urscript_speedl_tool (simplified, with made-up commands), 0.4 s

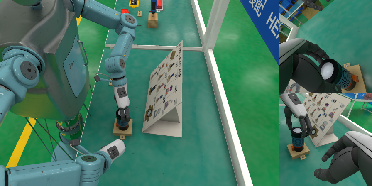R -97 722 367, -25 88 41, 85 0 53, 12, tips 16 28 124, 15 66 125, 6 43 74. L -69 775 573, -1 100 1, -39 -1 92, 63, tips 15 -8 124, 24 -85 126, 6 -86 125. Base. Camera 904, 1 75 67, 100 -1 0

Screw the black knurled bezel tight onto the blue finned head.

right: speedl(in_tool([0.000, 0.000, 0.000, 0.00, 0.00, 0.00]), a=5)
right: rq_move(224)
right: set_thumb([0.000, 0.000, 0.000])
right: set_index([0.000, 0.000, 0.000])
right: set_middle([0.000, 0.000, 0.000])
left: speedl(in_tool([-0.001, 0.000, -0.001, 0.01, 0.01, -1.83]), a=5)
left: rq_move(88)
left: set_thumb([0.000, 0.000, 0.000])
left: set_index([0.000, 0.000, 0.000])
left: set_middle([0.000, 0.000, 0.000])
set_base([0.000, 0.000, 0.000])
